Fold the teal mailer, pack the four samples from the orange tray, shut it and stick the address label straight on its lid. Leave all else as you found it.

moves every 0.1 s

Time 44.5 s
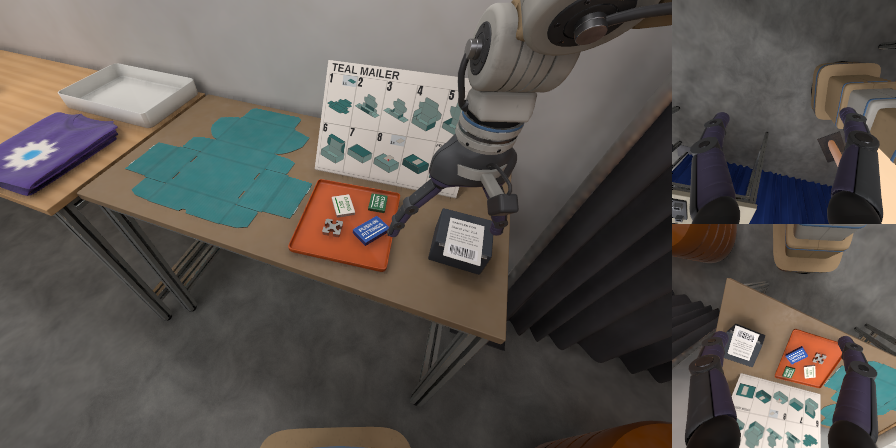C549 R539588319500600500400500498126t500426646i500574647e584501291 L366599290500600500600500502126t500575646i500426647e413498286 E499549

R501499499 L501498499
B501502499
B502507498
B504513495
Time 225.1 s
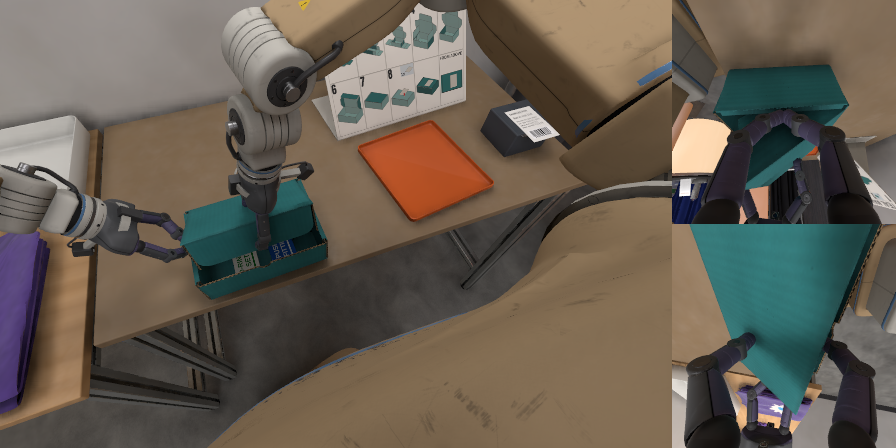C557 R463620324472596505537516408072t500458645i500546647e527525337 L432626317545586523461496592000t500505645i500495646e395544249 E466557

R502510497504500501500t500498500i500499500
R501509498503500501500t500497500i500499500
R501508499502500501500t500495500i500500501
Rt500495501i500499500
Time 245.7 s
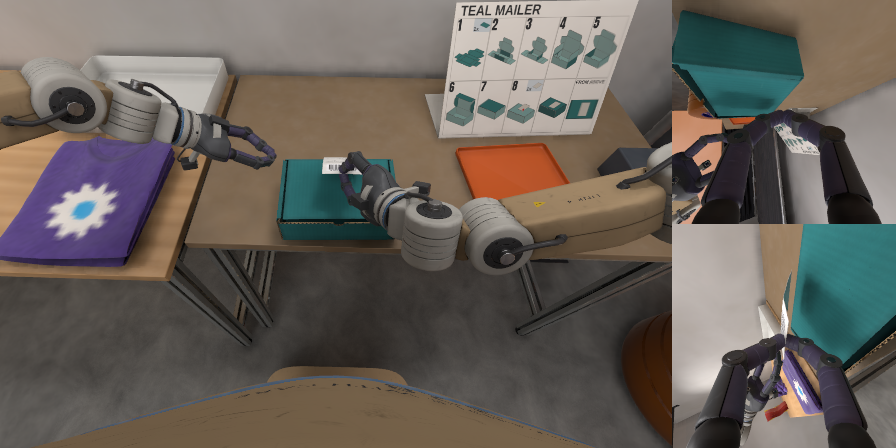C557 R503609343458543580500588453000t500495645i500506645e592563295 L467613359566567534462490592000t500505645i500495646e388550292 E501557

R489500496
hold
hold
R501499499
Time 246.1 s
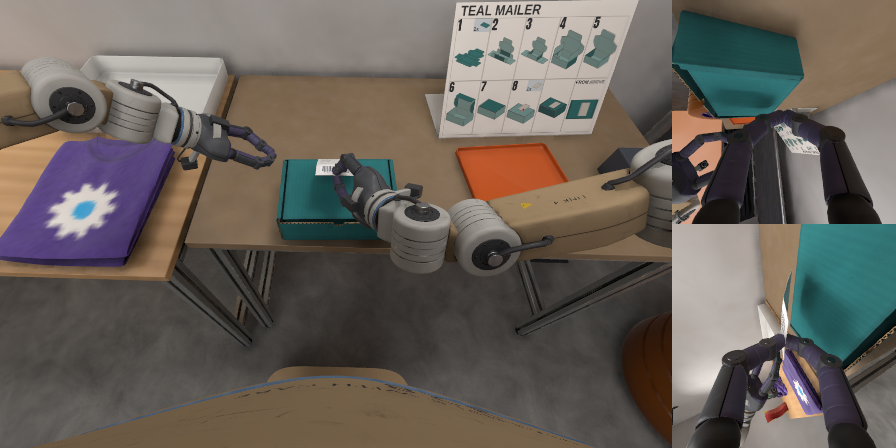C557 R501610343459543581500588453000t500495645i500506645e589564296 L467613359566567534462490592000t500505645i500495646e388550292 E501557

R501500499
R503504498
R505509498
R505513498
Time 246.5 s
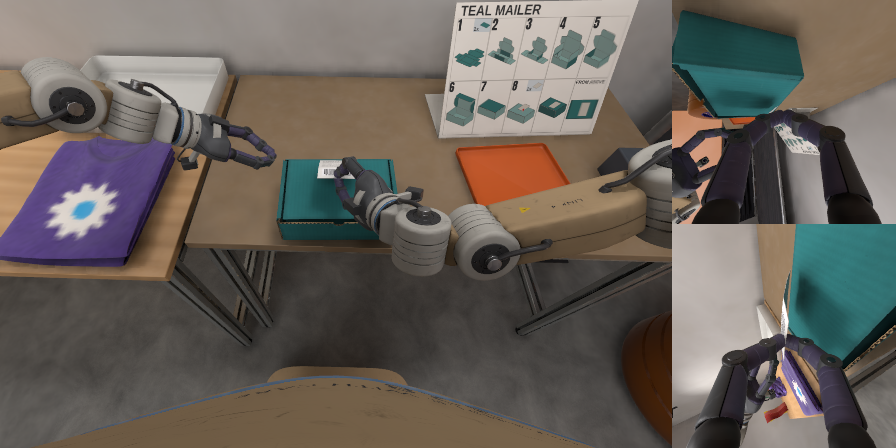C557 R502612343459543581500588453000t500495645i500506645e589564296 L467613359566567534462490592000t500505645i500495646e388550292 E501557

R503513498500500501500
R502511497499500501500
R501510496498500500500
R501509495497500500500
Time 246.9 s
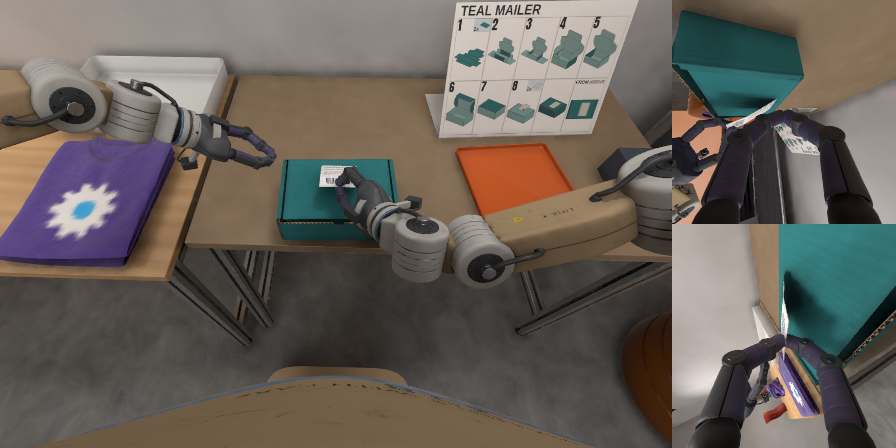C557 R502618342459544580499587451000t500495645i500506645e588566295 L467613359566567534462490592000t500505645i500495646e388550292 E501557

R501507495496500500500
R501506495495500500500
R501507496494500500500
R501507497494500500500
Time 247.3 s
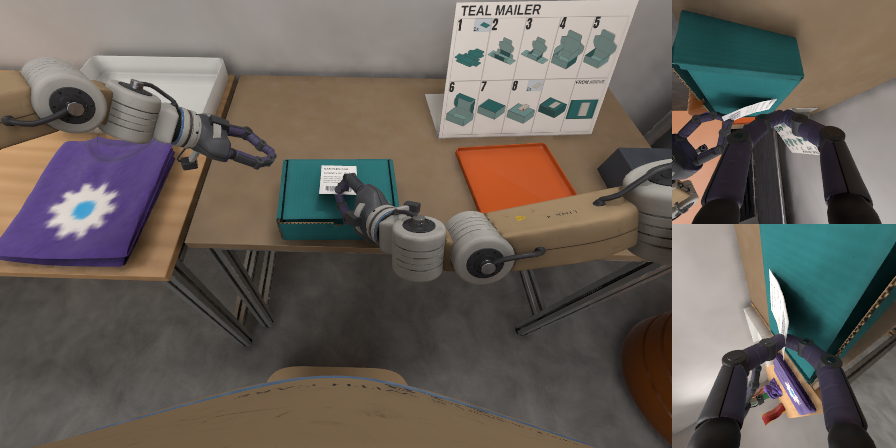C557 R502621341459550576499583445000t500495645i500506645e590569293 L467613359566567534462490592000t500505645i500495646e388550292 E501557

R501506499495500500500
R501506499495499500500
R501505500495499500500
R502503499496500500500
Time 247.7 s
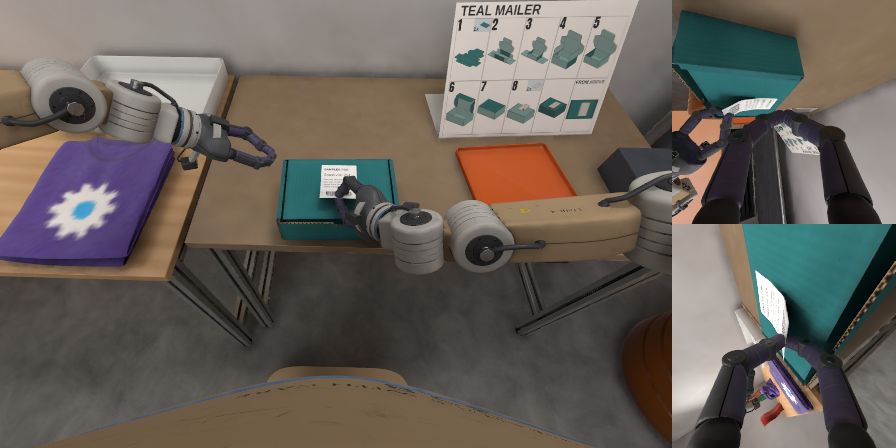C557 R502624341458555572500579439000t500495645i500506645e591571292 L467613359566567534462490592000t500505645i500495646e388550292 E501557

hold
R501499499
hold
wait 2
R501499499
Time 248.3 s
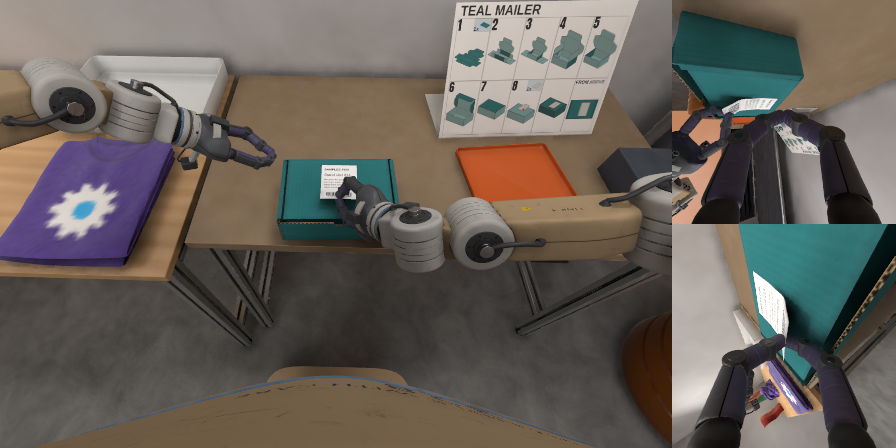C557 R502624341458556572500579438000t500495645i500506645e592572291 L467613359566567534462490592000t500505645i500495646e388550292 E501557

R501500500
hold
R501499499
hold
